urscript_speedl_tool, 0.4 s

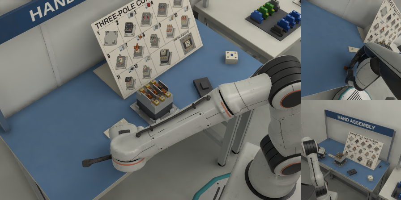R -98 1108 628, 0 100 0, -14 0 99, 0, tips 24 51 155, 26 78 157, 9 62 93, -14 58 84, -30 57 75. Base. Camera 1115, 0 79 62, 100 0 0

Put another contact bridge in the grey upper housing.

speedl(in_tool([-0.001, 0.001, -0.052, 0.00, 0.00, 0.00]), a=5)
rq_move(254)
set_thumb([0.000, 0.000, 0.000])
set_index([0.000, 0.000, 0.000])
set_middle([0.000, 0.003, -0.007])
set_ring([0.001, 0.004, -0.005])
set_little([0.001, 0.001, -0.003])
set_base([0.000, 0.000, 0.000])
